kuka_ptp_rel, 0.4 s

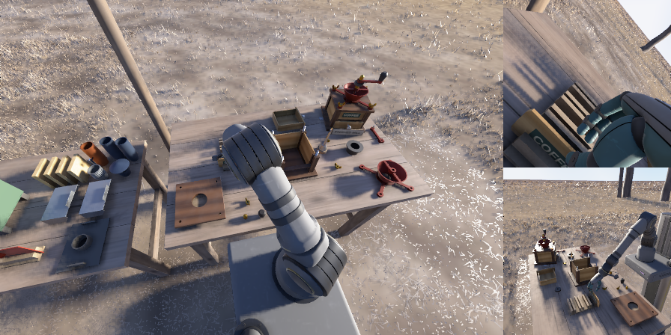R joints -36 40 -23 105 -20 -1 42, 564 124 867, 6 -1 -100, 100 1 6, 22, tips 12 22 104, 18 56 105, 3 56 105. Torso joints 563. Base. Head -11 54. Camera 11 145 1525, 57 -12 -81, -20 -98 0

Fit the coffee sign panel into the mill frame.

PTP_REL {A1 0.34, A2 3.18, A3 0.15, A4 -0.95, A5 1.00, A6 -1.87, A7 0.63}
GRIP(21.3)
